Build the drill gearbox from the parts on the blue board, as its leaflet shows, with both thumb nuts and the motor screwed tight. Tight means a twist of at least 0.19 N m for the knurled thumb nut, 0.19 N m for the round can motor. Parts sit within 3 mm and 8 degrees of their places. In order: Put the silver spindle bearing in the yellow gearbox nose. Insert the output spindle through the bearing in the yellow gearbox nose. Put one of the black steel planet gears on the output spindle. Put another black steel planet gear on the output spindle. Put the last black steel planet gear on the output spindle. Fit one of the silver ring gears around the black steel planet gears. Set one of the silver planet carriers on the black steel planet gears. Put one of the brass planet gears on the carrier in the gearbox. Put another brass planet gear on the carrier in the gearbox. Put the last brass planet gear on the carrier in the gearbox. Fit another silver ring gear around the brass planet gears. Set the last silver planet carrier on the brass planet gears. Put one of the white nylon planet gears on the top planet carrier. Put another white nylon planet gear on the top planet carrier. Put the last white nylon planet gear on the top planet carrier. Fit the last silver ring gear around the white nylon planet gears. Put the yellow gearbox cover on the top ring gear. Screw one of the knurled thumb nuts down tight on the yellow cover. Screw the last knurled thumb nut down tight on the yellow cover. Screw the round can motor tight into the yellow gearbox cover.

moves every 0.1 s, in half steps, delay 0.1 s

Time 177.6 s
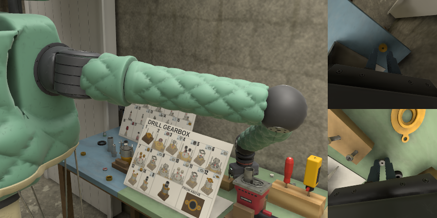C518 R583686552500600500595500531015e573560446 L446678731500600500531500595024e336588677

hold
R498494501
R497472502
R495444503
R488416507
R477398516
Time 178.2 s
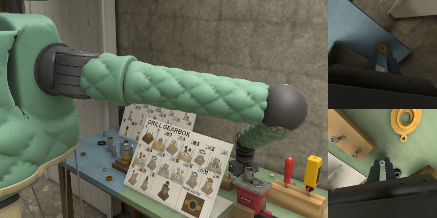C518 R583682552500600500595500531015e572559444 L446678731500600500531500595024e336588677

R463396527
R451400539e507480519
R440416548e512482539
R430424554e515482552
